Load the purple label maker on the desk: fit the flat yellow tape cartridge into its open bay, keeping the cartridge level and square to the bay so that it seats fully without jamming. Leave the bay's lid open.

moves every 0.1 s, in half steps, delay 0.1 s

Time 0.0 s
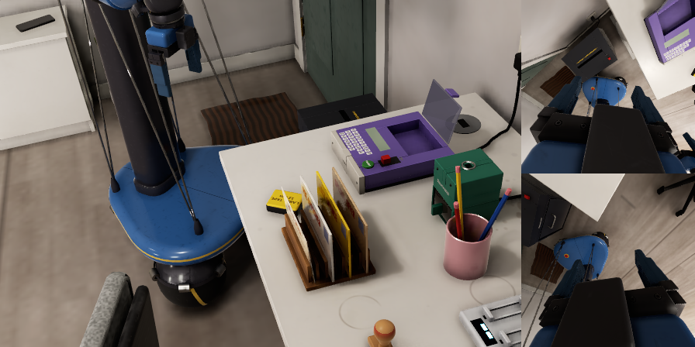C536 R441658550500600500449500414094e397624611 L547632597500600500449500414094e496596654

hold
R508502493498506499500
R522508484495514497500
R536514474490522497500
R546518468488528496500
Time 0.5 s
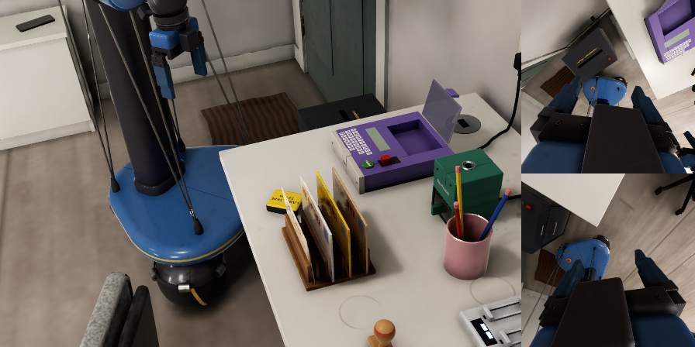C536 R445660547501600497442498418094e397624610 L547632597500600500449500414094e496596654

R550518465487532495500
R548518464487532495500
R548518464487532495500
R548518464485532494500
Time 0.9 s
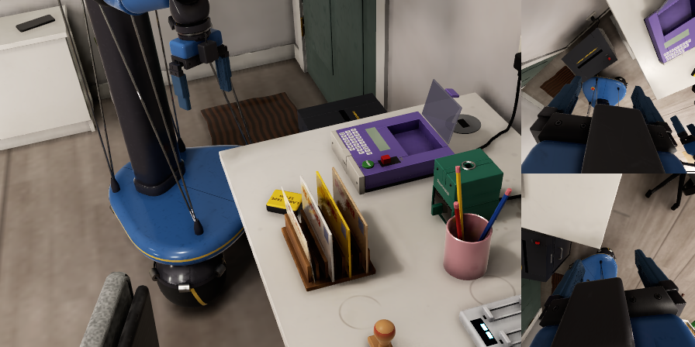C536 R456664539502599487424493435094e402624605 L547632597500600500449500414094e496596654

R548518464485532494500
R548518464487532495500
R548518464487530495500
R548518464487530495500
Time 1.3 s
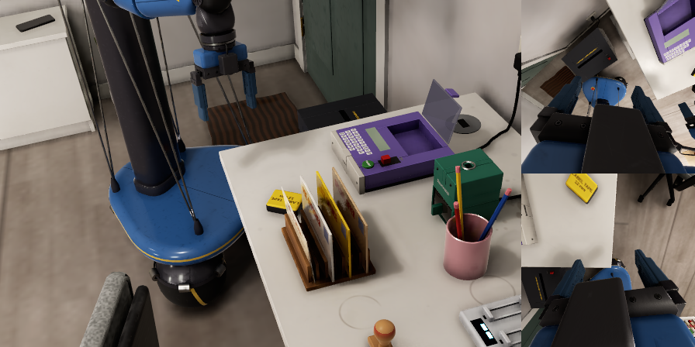C536 R467668531500597476410490457094e408623600 L547632597500600500449500414094e496596654

R548518464487532495500
R548516464485532494500
R545516465485530494500
R547518466487530495500
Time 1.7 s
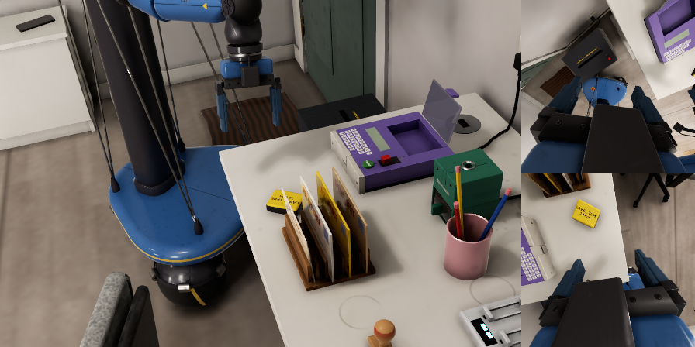C536 R477673523496594466402489482094e417620594 L547632597500600500449500414094e496596654

R545518467487532495500
R540518467487532495500
R535518469487532495500
R531518471485530494500
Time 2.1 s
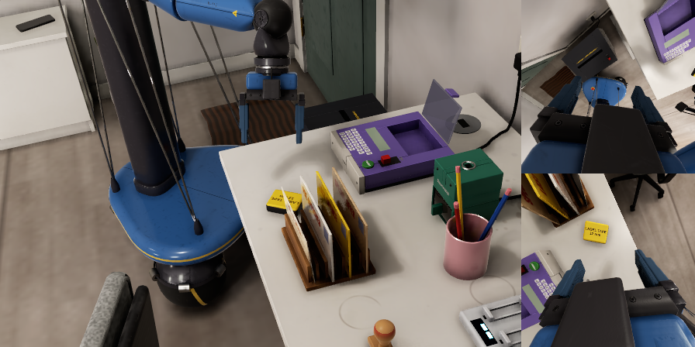C536 R487677515489590458401492508094e428615587 L547632597500600500449500414094e496596654

R527522469485530494500
R523530465488530493500
R517532468489528494500
R506530476490522497500
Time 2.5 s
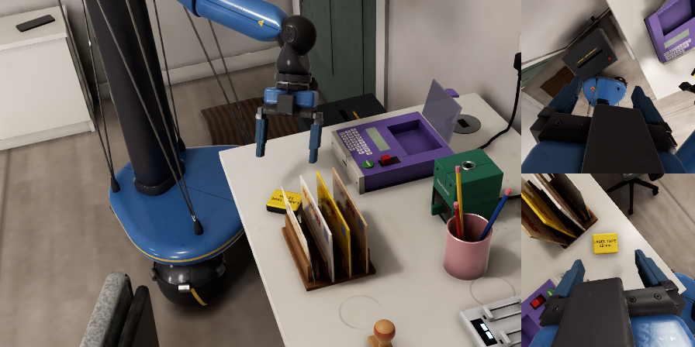C536 R493683508482586453405498531094e440607580 L547632597500600500449500414094e496596654

R499520486495512497500
hold
R497500501500502500500
hold
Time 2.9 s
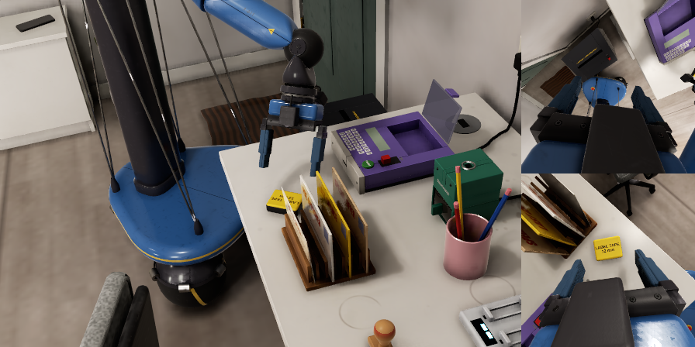C536 R493687505479585451408500539094e447600575 L547632597500600500449500414094e496596654

R500500500
hold
hold
R500498500
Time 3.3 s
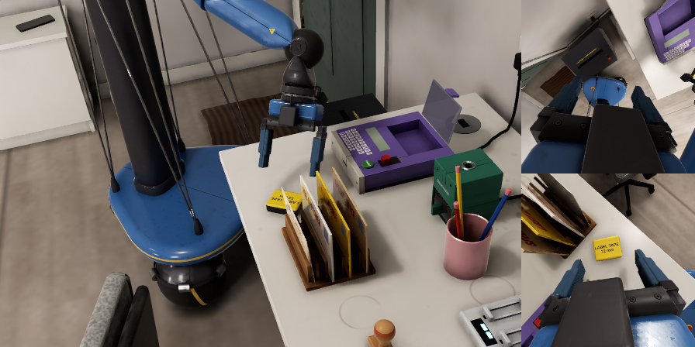C536 R493687505479585451408500540094e448599574 L547632597500600500449500414094e496596654

Re494510503 L499502502
Re490518506 L499506502
Re489524508 L499512502e500512500
R500498500e489528508 L500516500e500516500
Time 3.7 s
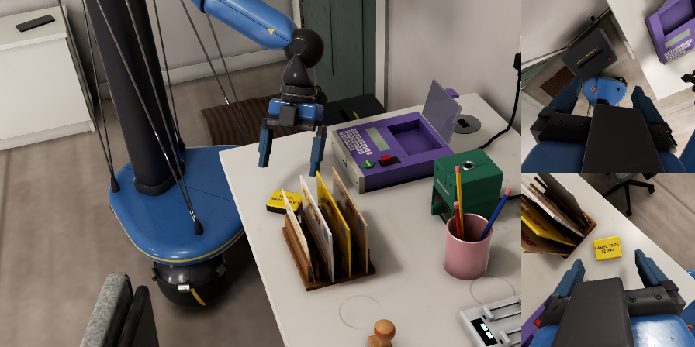C536 R493687505479585451408500540094e447602575 L547633597500600500449500414094e496597654

Re486532509 L500520500e500520500
Re486536509 L500522500e500524500
Re486540509 L498526499e500528500
Re489542508 L498528499e500530500
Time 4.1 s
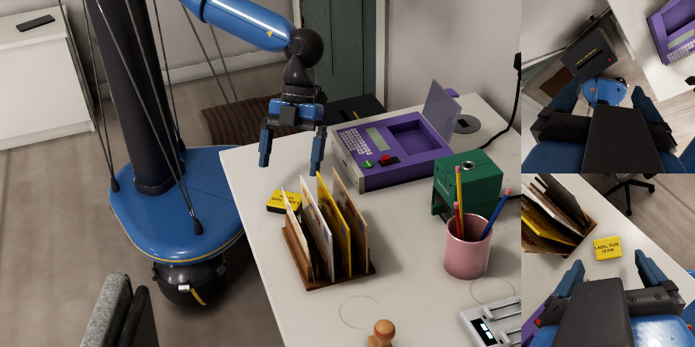C536 R493687505479585451408500540094e444609577 L547638597500600500449500414094e496602654

Re489544508 L500532500e500532500
Re489546508 L500534500e500536500
Re492546507 L500536500e500538500
Re493546505 L500538500e500540500
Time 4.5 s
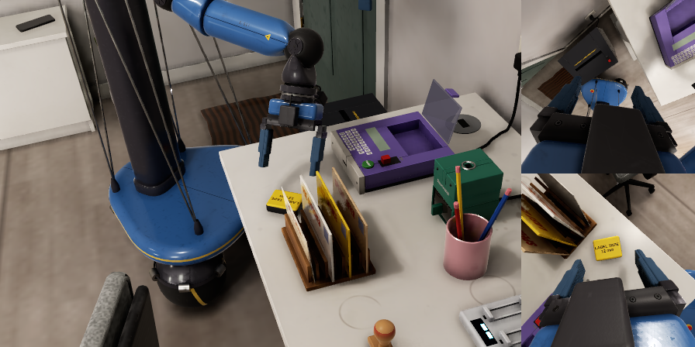C536 R493687505479585451408500539094e442619579 L547646597500600500449500414094e496609654

Re494546503 L499540502e500542500
Re496546503 L499542502e499542502
Re496544503 L500544500e500542500
Re497542501 L500542500e500542500
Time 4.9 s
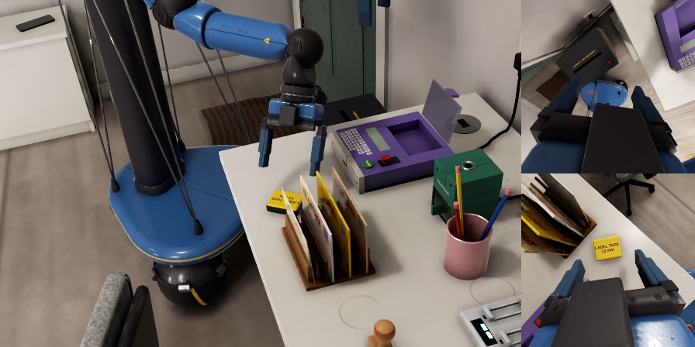C536 R493687505479585451408500539094e440629580 L547655597500600500449500414094e496619654

Re500542500 L500542500e500542500
Re500542500 L500542500e500542500
Re501540498 L500542500e500542500
Re501538498 L500540500e500540500
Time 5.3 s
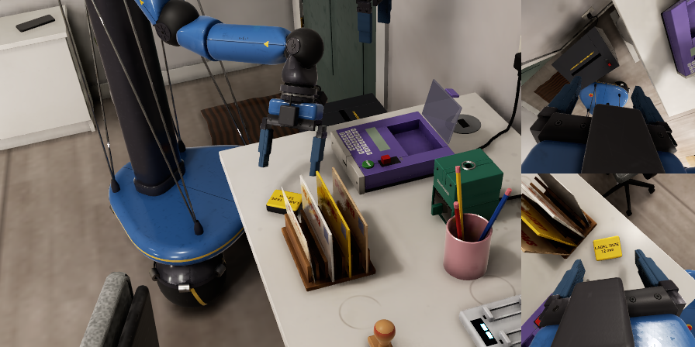C536 R493687505479585451408500539094e440639580 L547665597500600500449500414094e496628654

Re503538499 L499538502e500540500
Re504538497 L499536502e500540500
Re504536497 L500534500e500538500
Re504530497 L500530500e500534500
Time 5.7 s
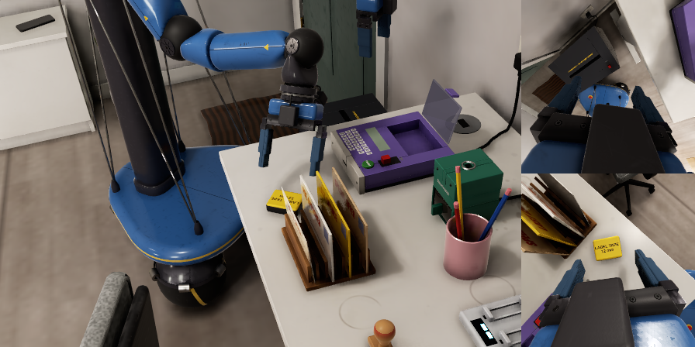C536 R493687505479585451408500539094e441648580 L547674597500600500449500414094e496637654

Re504526497 L498528499e500530500
Re504522497 L498526499e500526500
Re503518499 L500522500e500522500
R500502500e501516498 L499518502e500518500
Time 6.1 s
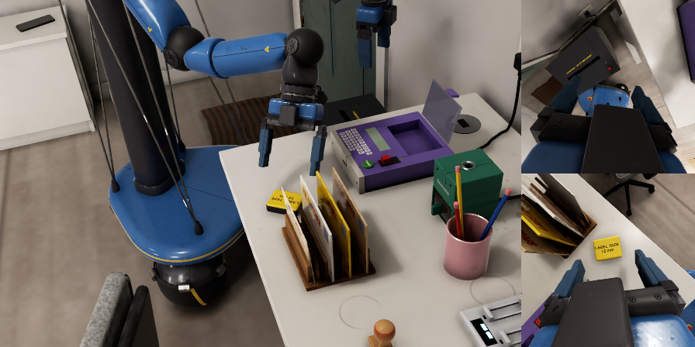C536 R493687505479585451408500539094e441654579 L547680597500600500449500414094e496644654

Re501512498 L499514502e500514500
L500510500e500510500
L500506500
hold
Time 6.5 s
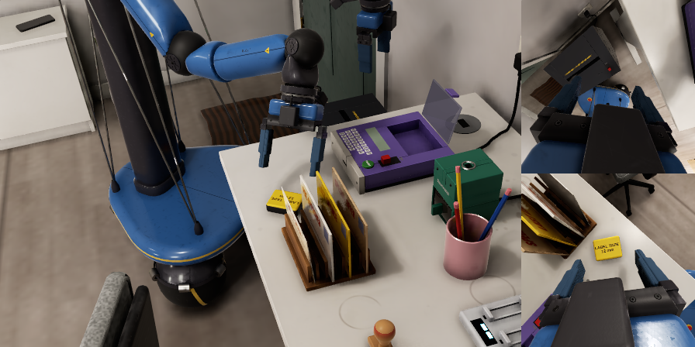C536 R493687505479585451408500540094e442656579 L547683597500600500449500414094e496647654

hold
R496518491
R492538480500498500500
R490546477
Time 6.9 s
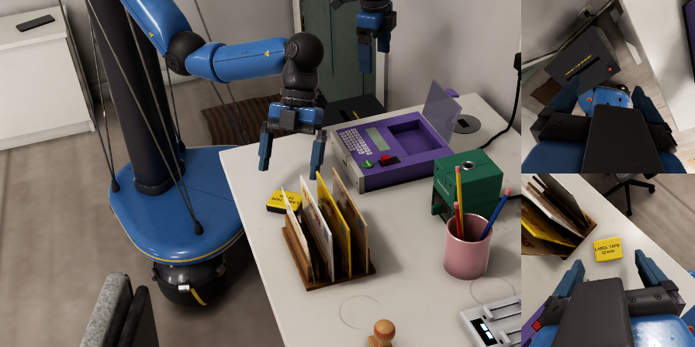C536 R492690503479585451408500539094e442656578 L547683597500600500449500414094e496647654

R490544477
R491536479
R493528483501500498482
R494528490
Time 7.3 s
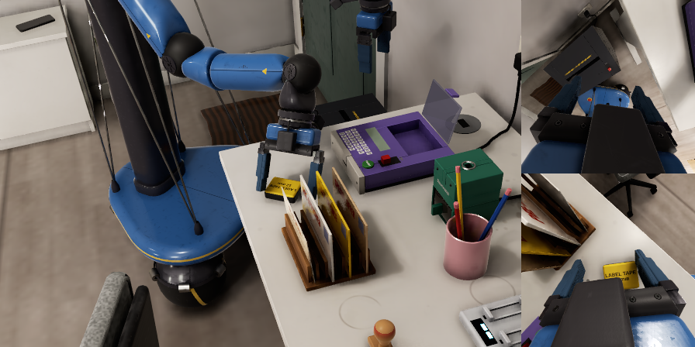C536 R490697498479585451408499539094e441656576 L547683598500600500449500414094e496647654

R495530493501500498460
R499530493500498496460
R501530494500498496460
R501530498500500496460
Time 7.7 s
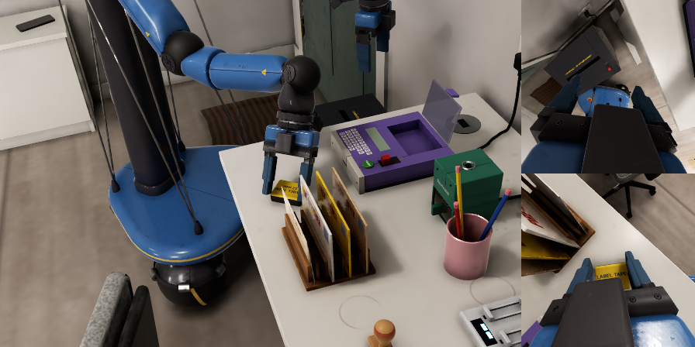C536 R490697498478584451408498539059e441655575 L546682598500600500448500414094e496647654

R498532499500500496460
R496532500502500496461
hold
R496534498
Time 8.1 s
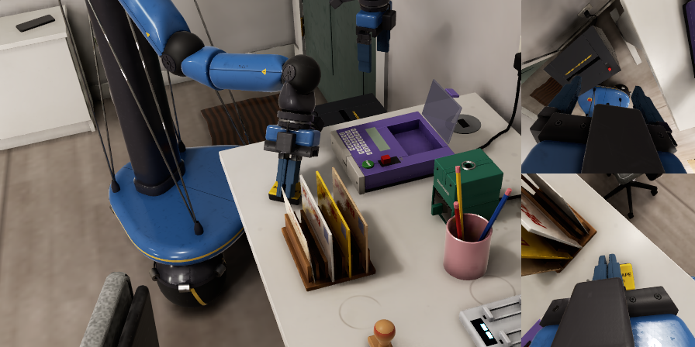C536 R490697497479584450408500539000e441656576 L547682598500600500449500414094e496647654

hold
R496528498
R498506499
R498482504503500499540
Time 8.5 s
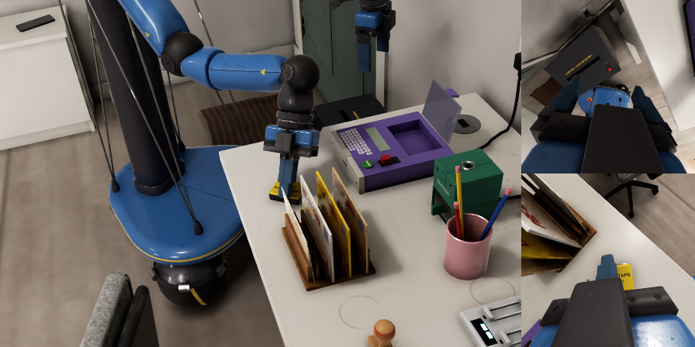C536 R490697497480584450408501539000e441656576 L547683598500600500449500414094e496648654

R501468516501500498540
R506464532500502500540
R513474552500502500540
R518486561500502500540
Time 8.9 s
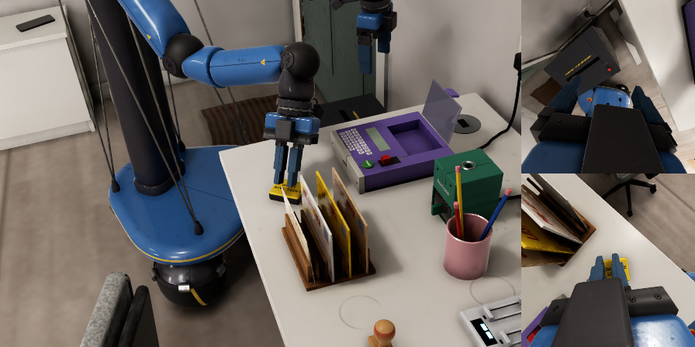C536 R491691502479585451408501540023e440657577 L547683597500600500449500414094e496648654

R514496550500502500540
R510498532500502500540
R505500516502502501535
hold
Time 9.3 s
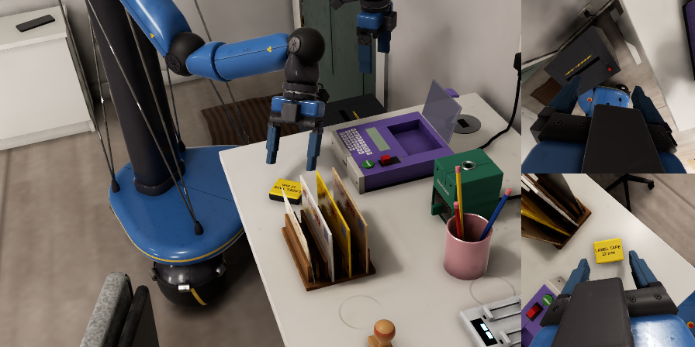C536 R494690512479585451409501541081e441659582 L547683597500600500449500414094e496647654

hold
hold
R493522487
R489542474497500501500
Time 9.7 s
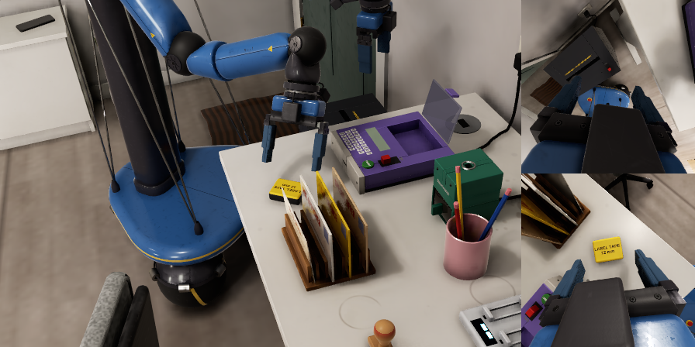C536 R494690512479585452409500541094e441658582 L547683597500600500449500414094e496647654

R487548473
R488540476500500500482
R490526484
R497514494
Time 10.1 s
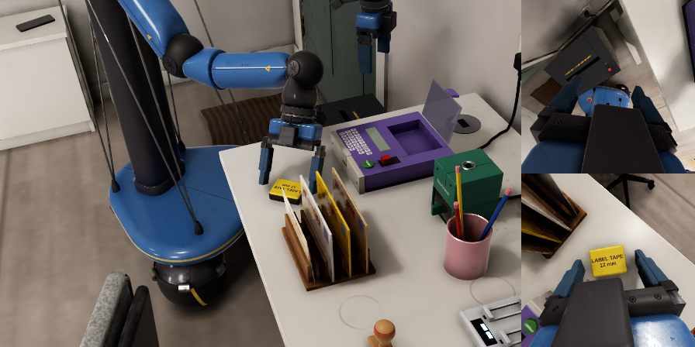C536 R491700506478585452409500541094e440659581 L547683597500600500449500414094e496648654

R498506499
hold
R500498500500500500460
R500498500500500500460
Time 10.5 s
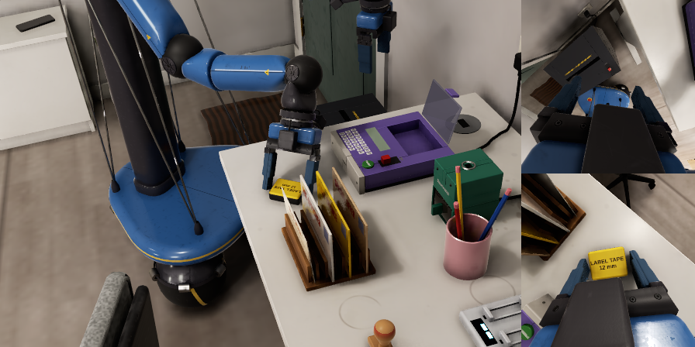C536 R491701506478585451409500541069e439659581 L547683597500600500449500414094e496648654

R500500500500500500460
R500500500500500500490
R500500500500500500490
R500500500500500500490
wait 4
R497488510500488500500
R496478520500476500500
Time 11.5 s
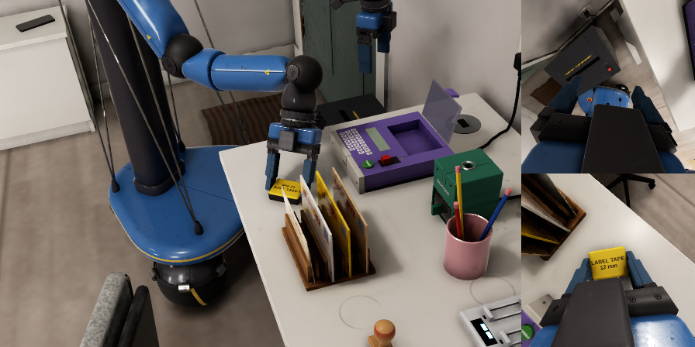C536 R491701506478585451409500541064e439659580 L547683597500600500449500414094e496648654

R498470526500470500500
R500466530500466500500
R507468531500464500500
R510472528500462500500
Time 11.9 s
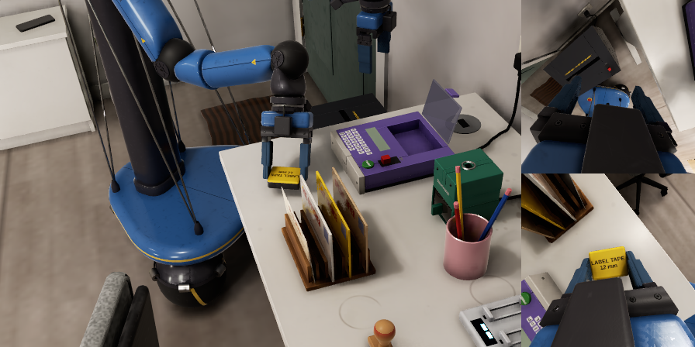C536 R491695511490585448402500520064e433664586 L547683597500600500449500414094e496647654

R516476526500462500500
R519478524500464500500
R526480520500464500500
R531482519500462500500
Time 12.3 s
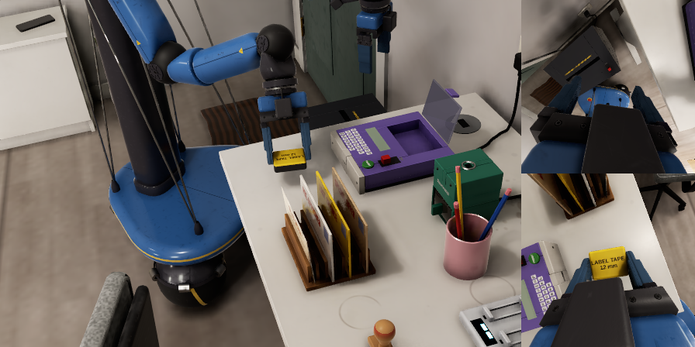C536 R494689517505585447400500491064e429667590 L547683597500600500449500414094e496647654

R534486518500462500500
R539490516500462500500
R544492514500462500500
R548492512500464500500
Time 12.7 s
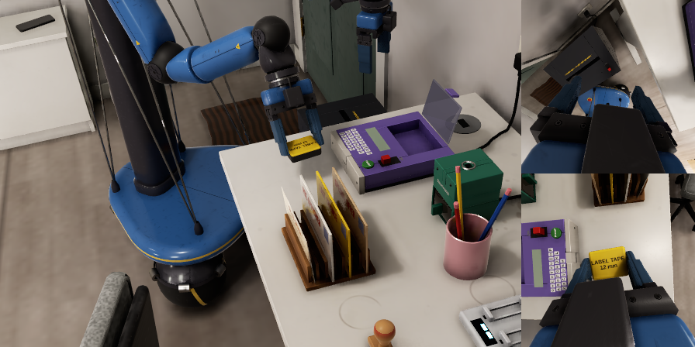C536 R502686521520585451408500462064e428667590 L547683597500600500449500414094e496647654

R551494511500464500500
R555496511500462500500
R555498511501462498500
R553496510501462498500
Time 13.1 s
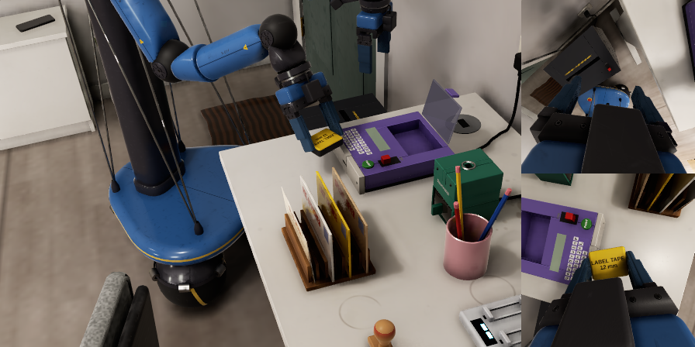C536 R513685523533585459422499437064e432665588 L547683597500600500449500414094e496648654

R552496509500462500500
R553496510500462500500
R553498510500464500500
R551498511500464500500
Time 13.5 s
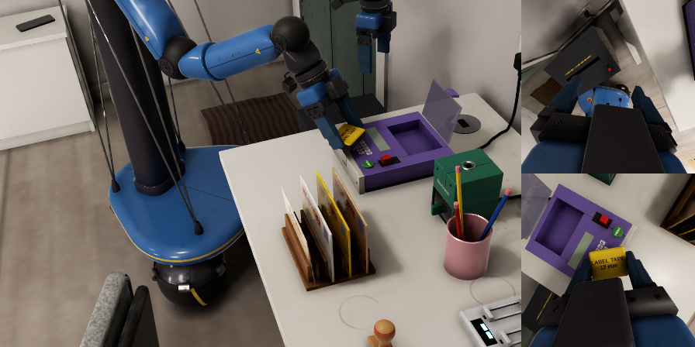C536 R526685525544585470444500417064e437661584 L547683597500600500449500414094e496648654

R553496512501462498500
R553494512501462498500
R551496511500462500500
R551496511500462500500
